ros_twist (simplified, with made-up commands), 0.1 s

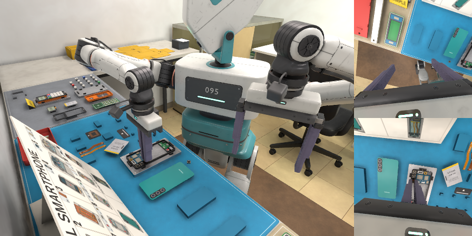R 391 -125 42, 0 0 -100, -45 -90 0, 7. L 393 213 171, 0 0 -100, 0 -100 0, 128. Base. Camera 840 198 514, -77 -37 -52, -44 90 0

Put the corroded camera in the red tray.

right_twist: {linear: {x: -0.001, y: 0.000, z: 0.010}, angular: {x: 0.00, y: 0.00, z: 0.00}}
right_gripper: {position: 0.000}
left_twist: {linear: {x: 0.000, y: 0.000, z: 0.000}, angular: {x: 0.00, y: 0.00, z: 0.00}}
left_gripper: {position: 0.128}
cmd_vel: {linear: {x: 0.000, y: 0.000}, angular: {z: 0.00}}
